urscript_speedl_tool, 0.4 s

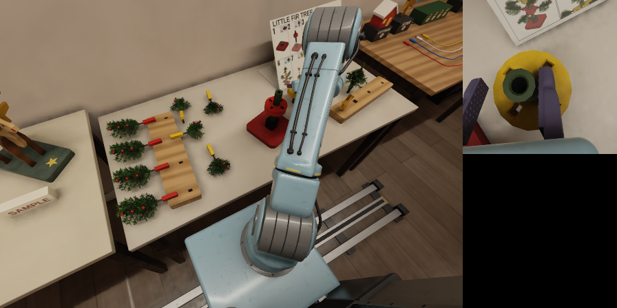R 304 591 755, -18 60 78, 97 -1 24, 54. Base. Camera 698, 0 83 55, 100 0 0

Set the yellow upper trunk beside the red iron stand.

speedl(in_tool([0.000, 0.000, 0.000, 0.00, 0.00, 0.00]), a=5)
rq_move(202)
set_base([0.000, 0.000, 0.000])
